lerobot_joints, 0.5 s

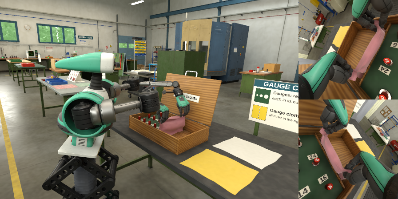R joints 107 -11 -93 82 -114 102 -65, 444 167 133, 0 1 -100, 91 -42 -1, 0, tips 16 33 124, 21 47 125, 7 45 125, -13 47 122, -27 49 109. L joints 106 55 -95 78 117 -67 -65, 594 258 140, 17 11 -98, -18 98 8, 0, tips 14 -39 122, 22 -45 124, 3 -46 125, -13 -47 122, -28 -49 110. Torso joints 227. Base. Camera 261 -986 573, 7 97 -25, 100 -7 3
{"right_j1.pos": 107.3, "right_j2.pos": -11.5, "right_j3.pos": -93.5, "right_j4.pos": 81.7, "right_j5.pos": -113.6, "right_j6.pos": 102.3, "right_j7.pos": -65.2, "right_grip.pos": 0, "right_thumb_x.pos": 16.2, "right_thumb_y.pos": 32.9, "right_thumb_z.pos": 123.5, "right_index_x.pos": 21.3, "right_index_y.pos": 47.2, "right_index_z.pos": 124.6, "right_middle_x.pos": 6.5, "right_middle_y.pos": 44.7, "right_middle_z.pos": 124.6, "right_ring_x.pos": -12.6, "right_ring_y.pos": 46.9, "right_ring_z.pos": 121.6, "right_little_x.pos": -27.2, "right_little_y.pos": 49.0, "right_little_z.pos": 109.1, "left_j1.pos": 106.2, "left_j2.pos": 54.5, "left_j3.pos": -95.2, "left_j4.pos": 77.9, "left_j5.pos": 117.3, "left_j6.pos": -67.1, "left_j7.pos": -64.8, "left_grip.pos": 0, "left_thumb_x.pos": 14.1, "left_thumb_y.pos": -39.0, "left_thumb_z.pos": 122.2, "left_index_x.pos": 21.6, "left_index_y.pos": -44.5, "left_index_z.pos": 123.6, "left_middle_x.pos": 2.6, "left_middle_y.pos": -45.8, "left_middle_z.pos": 125.0, "left_ring_x.pos": -12.6, "left_ring_y.pos": -46.9, "left_ring_z.pos": 121.6, "left_little_x.pos": -28.0, "left_little_y.pos": -49.5, "left_little_z.pos": 109.6, "t1.pos": 227.0, "forward.pos": 0.0, "left.pos": 0.0, "turn_left.pos": 0.0}

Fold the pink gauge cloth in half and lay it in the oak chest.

{"right_j1.pos": 106.5, "right_j2.pos": -6.6, "right_j3.pos": -95.2, "right_j4.pos": 84.9, "right_j5.pos": -114.6, "right_j6.pos": 100.1, "right_j7.pos": -66.0, "right_grip.pos": 0, "right_thumb_x.pos": 18.0, "right_thumb_y.pos": 57.5, "right_thumb_z.pos": 113.7, "right_index_x.pos": 19.3, "right_index_y.pos": 31.6, "right_index_z.pos": 117.6, "right_middle_x.pos": 5.2, "right_middle_y.pos": 39.0, "right_middle_z.pos": 121.7, "right_ring_x.pos": -12.6, "right_ring_y.pos": 47.6, "right_ring_z.pos": 121.4, "right_little_x.pos": -27.1, "right_little_y.pos": 49.0, "right_little_z.pos": 109.1, "left_j1.pos": 104.5, "left_j2.pos": 50.7, "left_j3.pos": -95.0, "left_j4.pos": 75.3, "left_j5.pos": 116.7, "left_j6.pos": -65.3, "left_j7.pos": -64.2, "left_grip.pos": 0, "left_thumb_x.pos": 18.0, "left_thumb_y.pos": -58.7, "left_thumb_z.pos": 112.8, "left_index_x.pos": 18.7, "left_index_y.pos": -31.7, "left_index_z.pos": 117.3, "left_middle_x.pos": 5.1, "left_middle_y.pos": -39.2, "left_middle_z.pos": 121.4, "left_ring_x.pos": -12.6, "left_ring_y.pos": -46.8, "left_ring_z.pos": 121.6, "left_little_x.pos": -27.9, "left_little_y.pos": -49.5, "left_little_z.pos": 109.6, "t1.pos": 227.0, "forward.pos": -0.1, "left.pos": 0.1, "turn_left.pos": 0.0}
